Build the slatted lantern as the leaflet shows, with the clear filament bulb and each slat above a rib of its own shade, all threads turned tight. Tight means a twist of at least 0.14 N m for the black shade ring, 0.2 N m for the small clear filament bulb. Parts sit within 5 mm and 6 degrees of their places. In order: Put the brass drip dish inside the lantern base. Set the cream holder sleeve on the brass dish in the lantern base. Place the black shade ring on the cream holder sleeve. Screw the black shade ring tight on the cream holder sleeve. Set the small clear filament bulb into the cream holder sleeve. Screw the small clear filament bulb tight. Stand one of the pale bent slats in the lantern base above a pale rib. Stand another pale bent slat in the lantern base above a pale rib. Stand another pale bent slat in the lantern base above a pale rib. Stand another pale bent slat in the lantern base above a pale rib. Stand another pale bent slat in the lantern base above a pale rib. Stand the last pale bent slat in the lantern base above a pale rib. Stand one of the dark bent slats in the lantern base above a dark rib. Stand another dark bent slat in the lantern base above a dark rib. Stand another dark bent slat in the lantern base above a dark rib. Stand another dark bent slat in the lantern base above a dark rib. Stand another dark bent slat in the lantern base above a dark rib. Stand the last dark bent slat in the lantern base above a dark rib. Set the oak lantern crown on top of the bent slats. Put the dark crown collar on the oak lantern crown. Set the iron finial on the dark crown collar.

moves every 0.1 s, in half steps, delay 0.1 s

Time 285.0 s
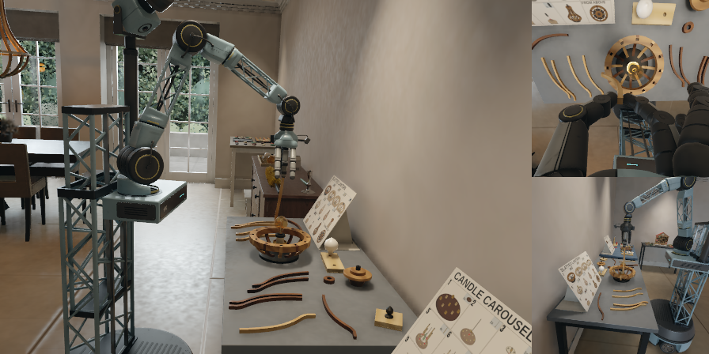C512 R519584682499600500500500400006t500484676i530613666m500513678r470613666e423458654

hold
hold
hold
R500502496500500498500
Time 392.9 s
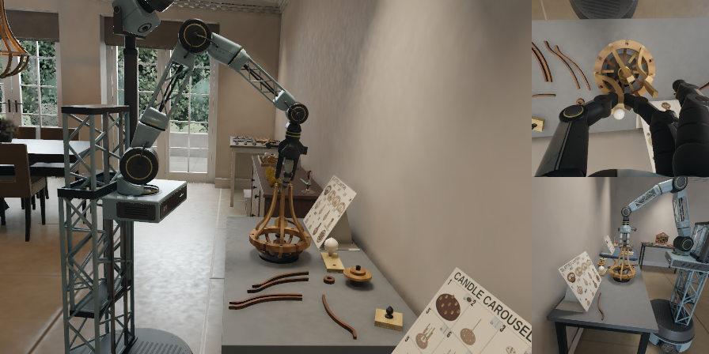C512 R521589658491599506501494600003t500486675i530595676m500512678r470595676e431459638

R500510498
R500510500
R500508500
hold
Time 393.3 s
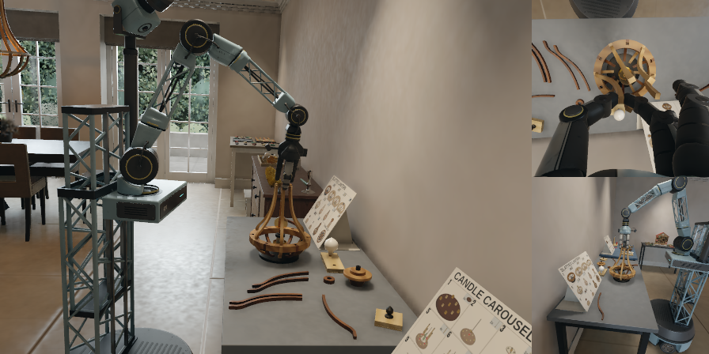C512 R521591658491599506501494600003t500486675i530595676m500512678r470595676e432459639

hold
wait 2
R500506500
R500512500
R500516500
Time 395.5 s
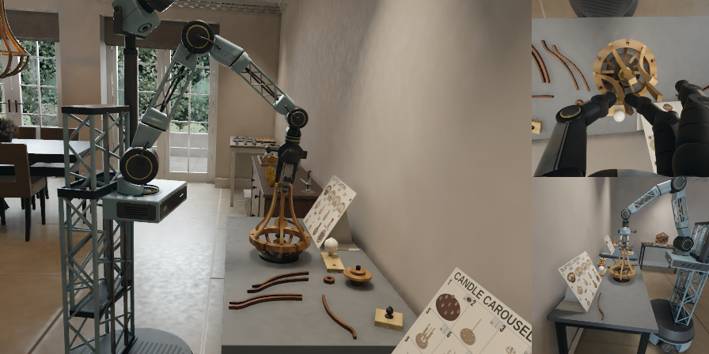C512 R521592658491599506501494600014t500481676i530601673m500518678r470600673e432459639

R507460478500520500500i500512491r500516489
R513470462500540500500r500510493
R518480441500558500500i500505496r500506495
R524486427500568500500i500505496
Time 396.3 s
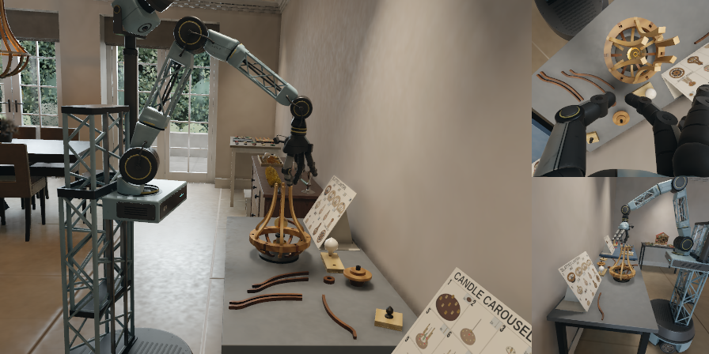C512 R528583638497599510562495578015t500480676i530623658m500518678r470620661e429458634

R524522425498574500500i500501499e522510503
R524526427498576500500r500503497
R522528429498576500500r500503497
R522532429496574500500r500506495
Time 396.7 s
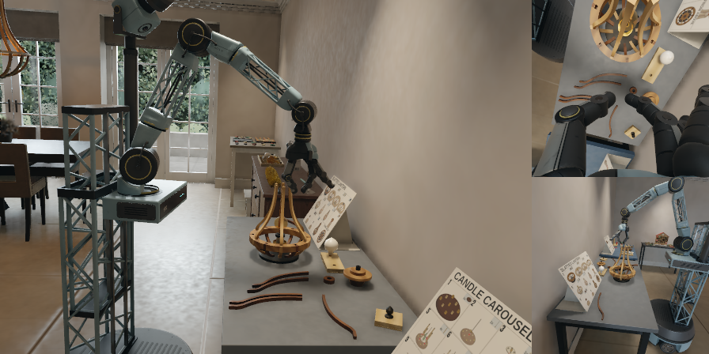C512 R533587622502600509594495534015t500480676i530624657m500518678r470619662e434460634

R522534431496574500500r500507494
R522536435498574500500r500508493
R522538435498574500500r500503497
R522542435498574500500
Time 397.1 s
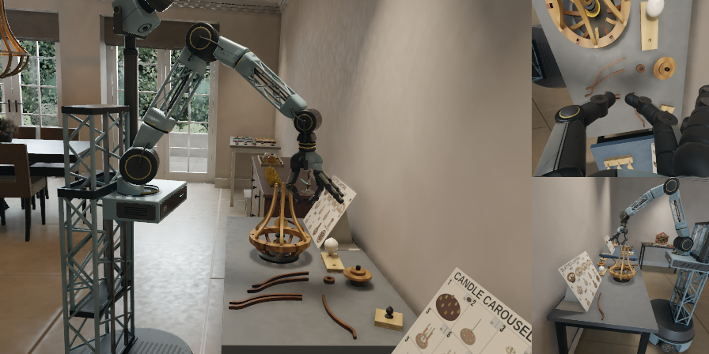C512 R538594608505600506598497480015t500480676i530625657m500518678r470624658e442464635

R520542437498574502500e553532516
R520544437498574502500e557538516
R520546439498574502500e558540514
R520548439500574500500e560544510
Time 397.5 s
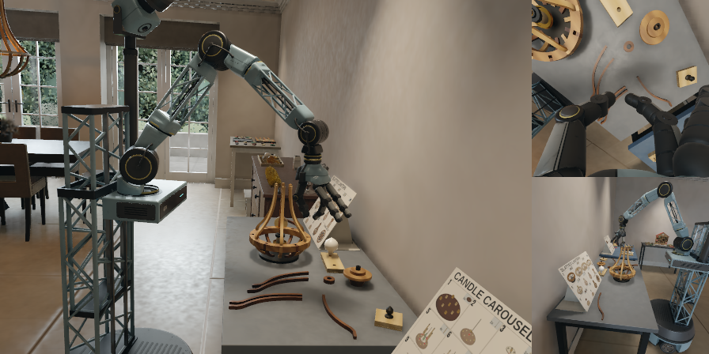C512 R542603594505600502573498432015t500480676i530625657m500518678r470624657e453471637

R520550439500574500500e562548508
R522554439500574502500
R520556439500576502500
R520558437500576500500
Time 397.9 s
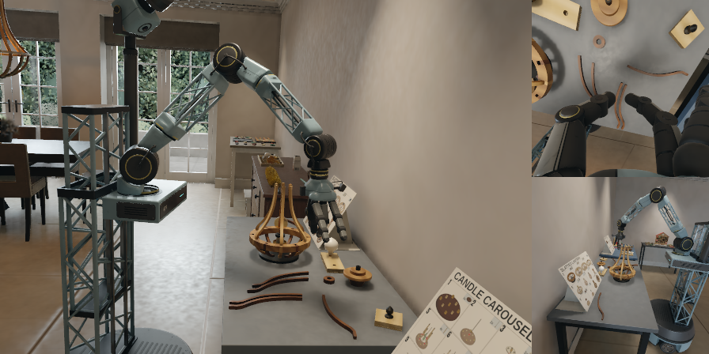C512 R547614582504600500527499404015t500480676i530625657m500518678r470624657e467481638

R518560439500574500500
R520562439500574502500
R520566439500574502500
R520570439500574500500
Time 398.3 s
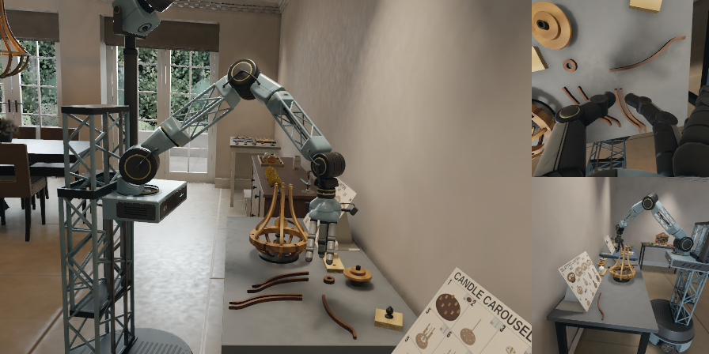C512 R551627569502600500472500404015t500480676i530625657m500518678r470625657e481495637

R520572437500574500500
R520576439502572500500e555588474
R518576443502568500500
R516572447500562498500
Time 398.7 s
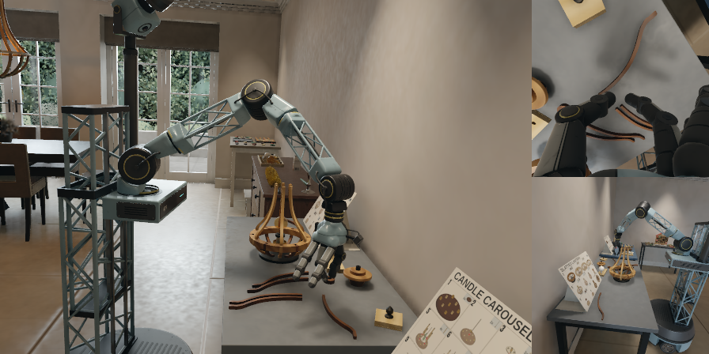C512 R556642556500600500426500432015t500480676i530625657m500518678r470625657e493513632

R513556462500548498500
R507540474500534498500
R506524486500518498500
R502516492500508500500
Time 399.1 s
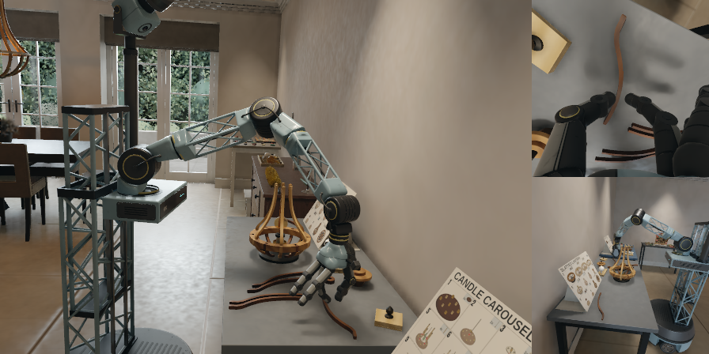C512 R559654547500600501407501464015t500480676i530625657m500518678r470625657e500526627

R502508496
R500504498
hold
hold
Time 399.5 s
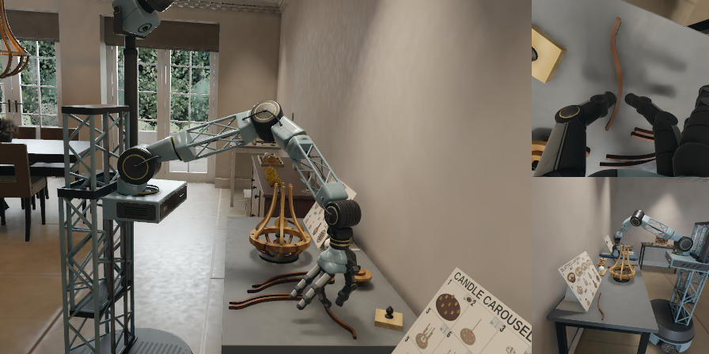C512 R559657546500600502406500467015t500480676i530625657m500518678r470625657e501529625

hold
R500510500
R500522500
R500534500
R500536502
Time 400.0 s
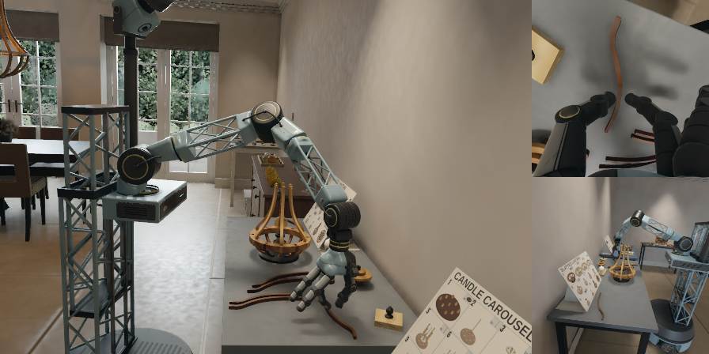C512 R559659546500600501406500467015t500480676i530625657m500518678r470625657e501530625

R500532502
R500522500
hold
R500504500
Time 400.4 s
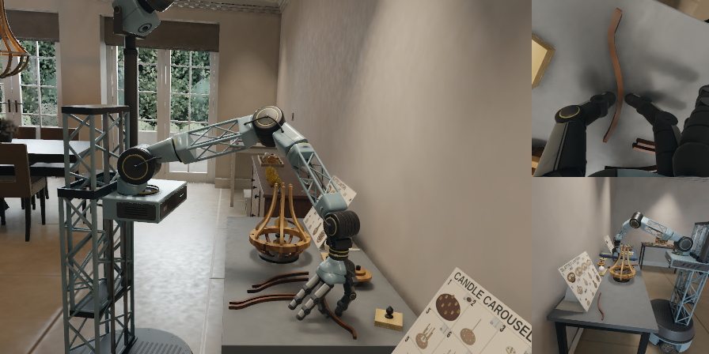C512 R559665546500600502406500467015t500480676i530625657m500518678r470625657e502533624

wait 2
Rt500502500m500497500
R500502500t500505500m500494500
R500504500
Rt500505500m500494500
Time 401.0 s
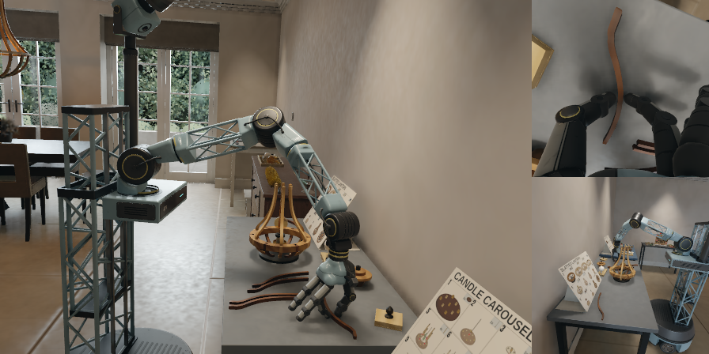C512 R559666546500600501406501467011t500481676i530625657m500516678r470625657e502534624

R498506500t500502500m500497500
Rt500503498i500499501m500494497r500499501
Rt500506497i500494505m500489495r500493506
R500506500500500500500t500509496i500493506m500485493
R498502500i500493506r500492506
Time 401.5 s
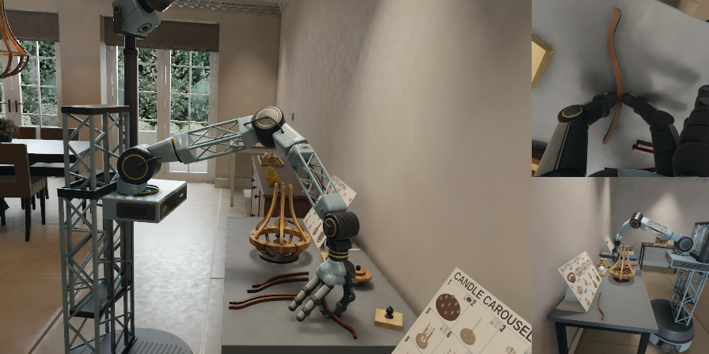C512 R559666546500600501406501467005t500484675i530623658m500512678r470623658e502534624

R498494500i500492506r500492506
R498484500i500492506r500492506e498494508
R496472500500496500500i500492506r500492505e494486510
R490464500500490500500i500492505r500492505
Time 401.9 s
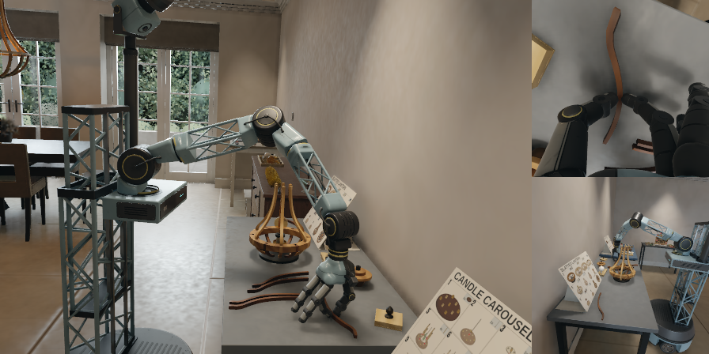C512 R559665546500600501406501467004t500484675i530615665m500512678r470614665e502533624

R472464499500476500500i500493505r500492505
R450466498500460500500r500492505
R428472496500446500500i500496502r500492505
R416478495500436500500i500502499r500494503
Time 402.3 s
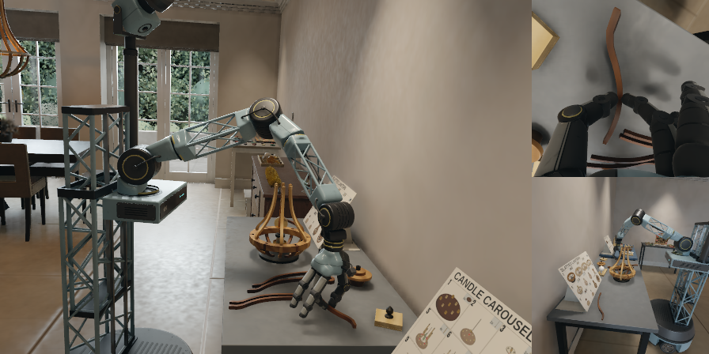C512 R553658546501600501413501451004t500484675i530606671m500512678r470603672e499524625

R412486497500430502500
R412490495500428502500i500499500e463438473
R412496497500428502500i500499500r500498501e463442467
R412498497500428502500e459444461
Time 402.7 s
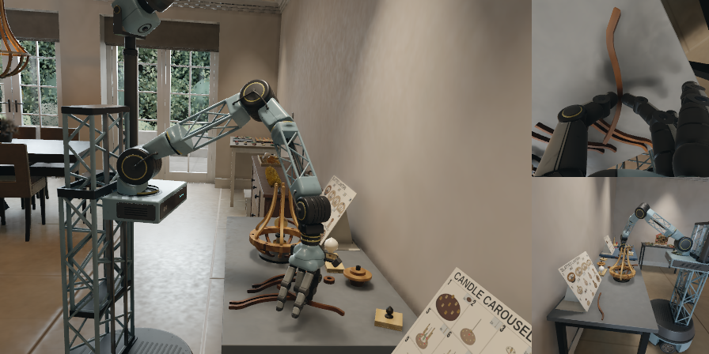C512 R535654545501600501446501416004t500484675i530607671m500512678r470597675e491509619

R412502497500428502500i500496502m500487495r500498501e457448455
R412504497502428500500e456452449
R410510497502428500500i500494503e456456443
R412516495500432502500e456464439
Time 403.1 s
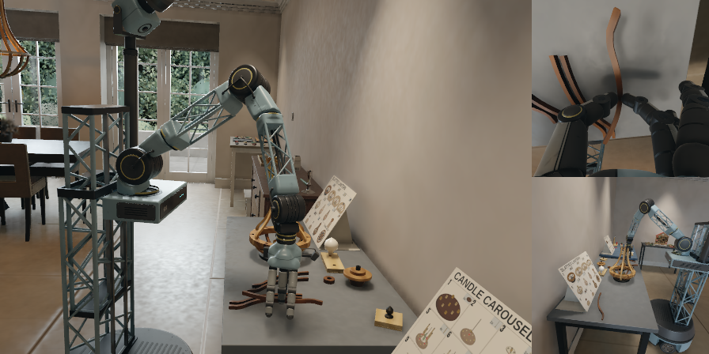C512 R517655544501600501496501400004t500484675i530602673m500512678r470596676e481498610

R424522496500440502500i500497501r500499500e464476441
R438528498500452502500i500496501e474490447
R460532497500468500500e489502458
R480532499500484500500
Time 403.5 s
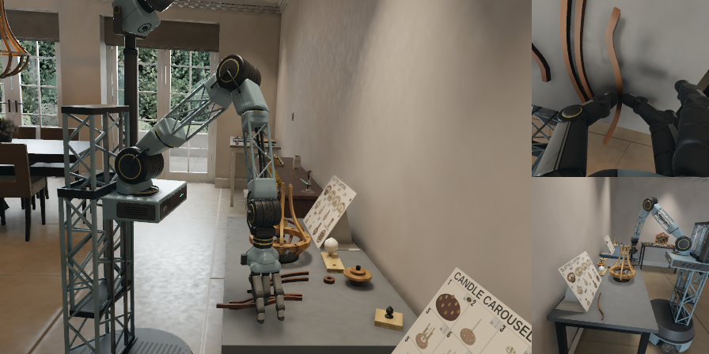C512 R500660543500600500539500408004t500484675i530597675m500512678r470594677e474492597

R494528500500494500500
R500522500
R500512498
hold
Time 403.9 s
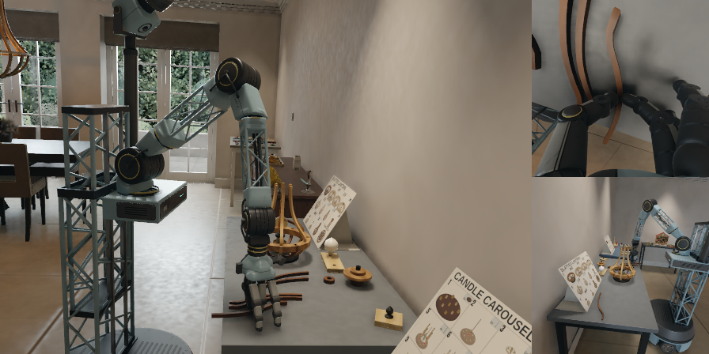C512 R498666543500600500546500411004t500484675i530595676m500512678r470594676e474495593

hold
hold
R498502500t500505498m500493497
Rt500501500m500499500
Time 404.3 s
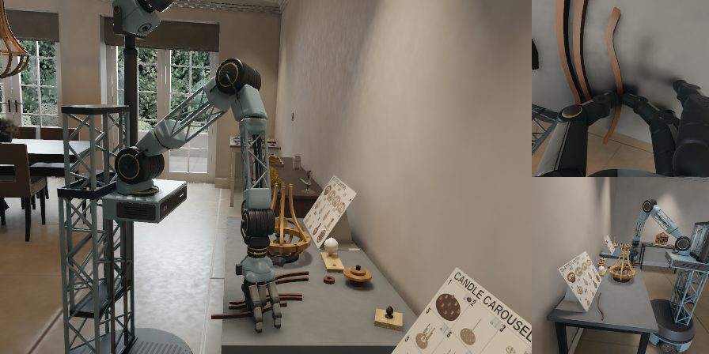C512 R498666543500600500546500411004t500484675i530595676m500512678r470594676e474495592

R500500500t500499500m500501500
R500498500
R500486500t500499500m500501500
R498472500t500498500i500502499m500501500r500502499
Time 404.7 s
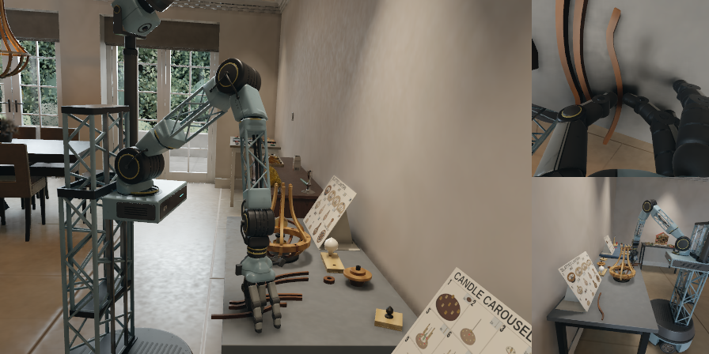C512 R498666543500600500546500411008t500483676i530595676m500514678r470594676e474495592

R488456496500506500500t500494500i500504498m500505500r500504498
R472446491500514500500t500494500i500516492m500507500r500516492
R443444484500524500500i500520489r500517491
R415454479500532500500i500516490m500504500r500516490
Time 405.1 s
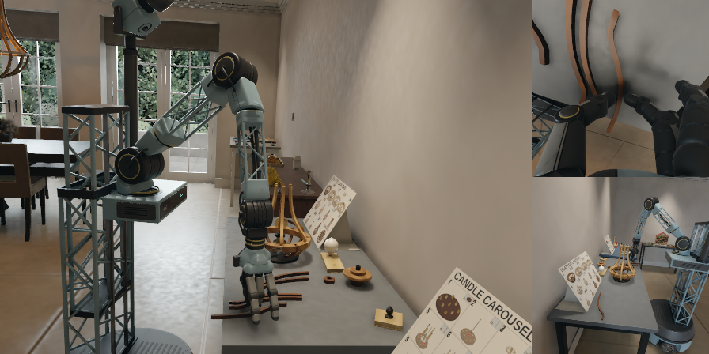C512 R495658542500600500542500409015t500479676i530601673m500517678r470600674e470489595

R401488475502538502500i500514490r500513491
R401524475502538502500i500510492r500511491
R425550480500530502500r500509493
R452556487500520500500i500503497
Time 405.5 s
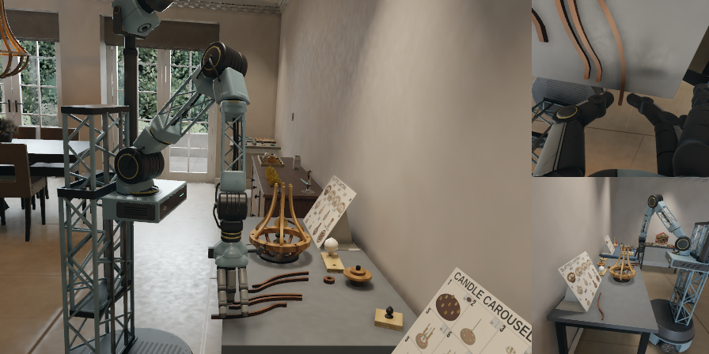C512 R476655537500600501517501402021t500477676i530621660m500521678r470619662e462484590

R478552495500510500500r500503497
R492544498e513530468
R500530500i500501499e513522482
R500518502e508514488
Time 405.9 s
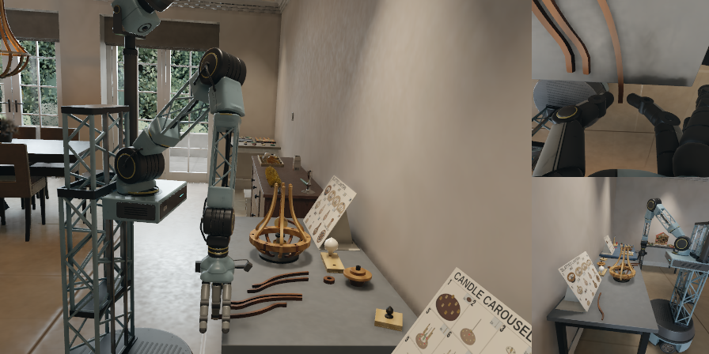C512 R470666535500600501508501400021t500477676i530624657m500521678r470624658e463490580

R500510498e502506492
Re500504494
R500502500
hold
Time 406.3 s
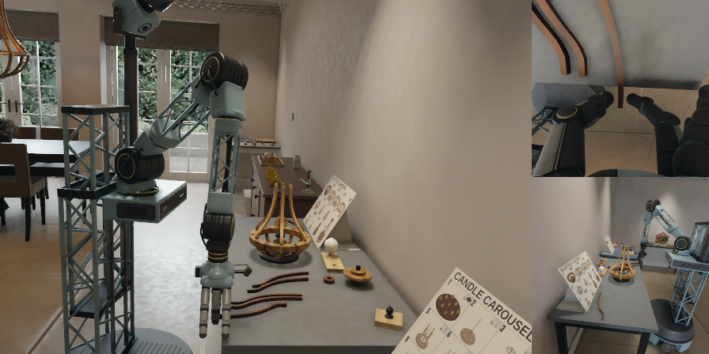C512 R470669535500600501508501400021t500477676i530624657m500521678r470624657e464492578

hold
Rt500503500m500496500
Rt500504500m500495500
Rt500504500m500495500
Rt500504500m500494500
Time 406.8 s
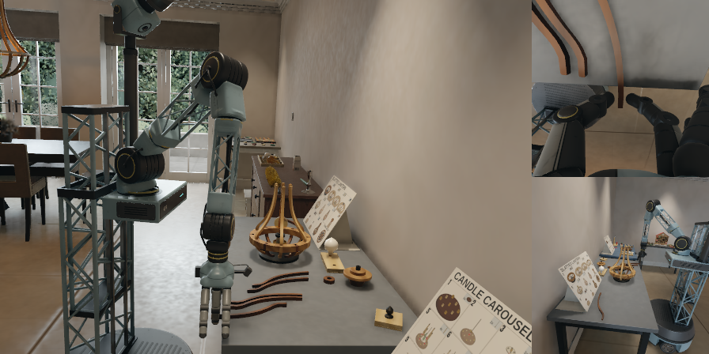C512 R470669535500600501508501400017t500478676i530624657m500519678r470624657e464492577

Rt500504500m500495500
Rt500504500m500494500
Rt500504501m500494500
Rt500501500m500498499
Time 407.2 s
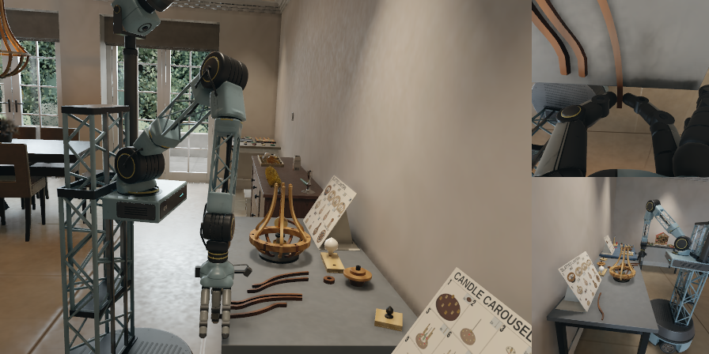C512 R470669535500600501508501400007t500482676i530624657m500513679r470624657e464492577

Rt500502499i500497503m500496498r500497503
Ri500494505r500495504
R500494500t500504499i500493506m500494498r500494505
R500482500i500494505r500493505
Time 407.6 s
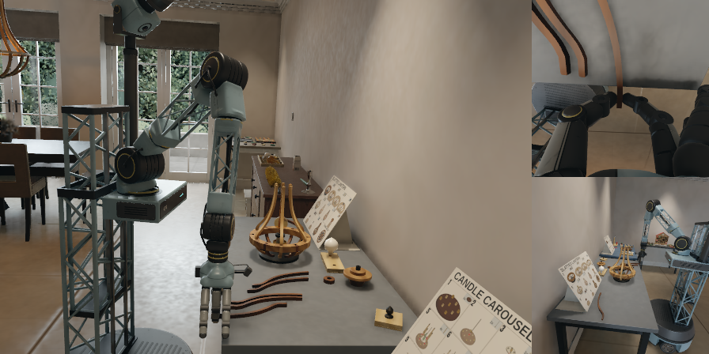C512 R470669535500600501508501400006t500483676i530622659m500512678r470622659e464492577

R502468502i500494504r500495504
R504454502r500496504
R512434500
R520414501
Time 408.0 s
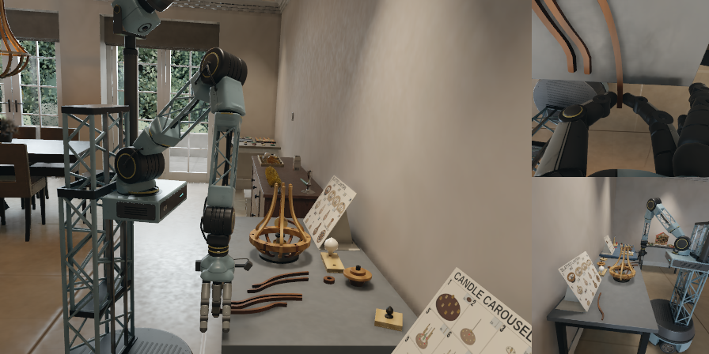C512 R470662535501600501508501400005t500483676i530614665m500512679r470616664e463488582

R530400503i500500501r500502498
R540398503
R552402502
R564408504i500500499
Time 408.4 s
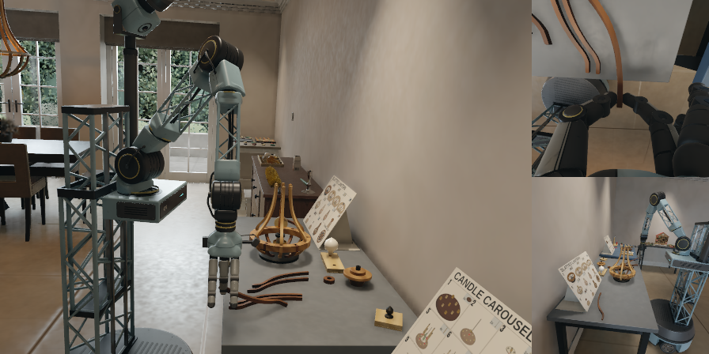C512 R476643536501600501508501400005t500483676i530615665m500512679r470614666e459478598

R574414506i500502498
R582422507i500501499
R586434507i500499501
R584446507
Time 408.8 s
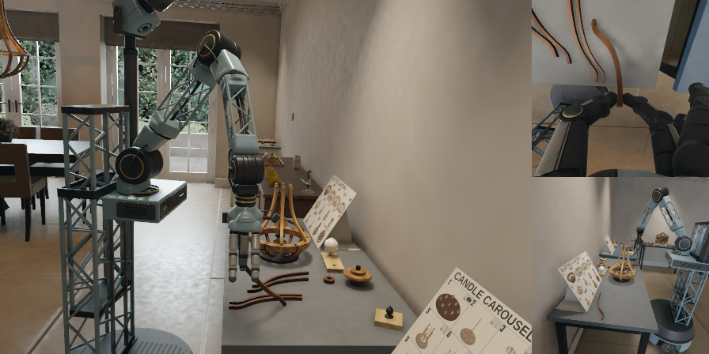C512 R488626537500600501508501400005t500483676i530615665m500512679r470613667e456473611

R567452518
R537450539500498500500
R508440566500494500500
R493434592500492500500
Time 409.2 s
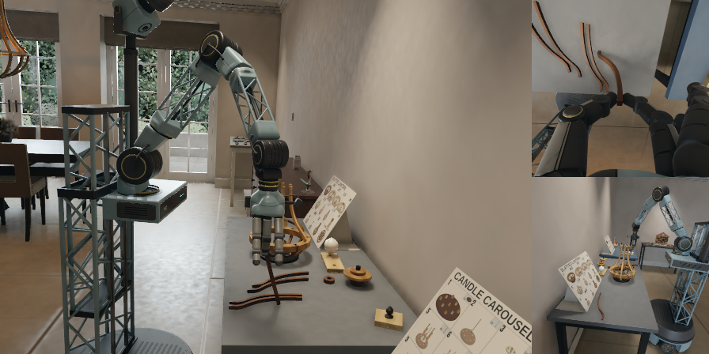C512 R503613542500600501509501400005t500483676i530613666m500512679r470613667e455472618

R487434606500492500500e414450563
R485438612500490500500e408454557
R485442612502490500500
R487446612502490500500
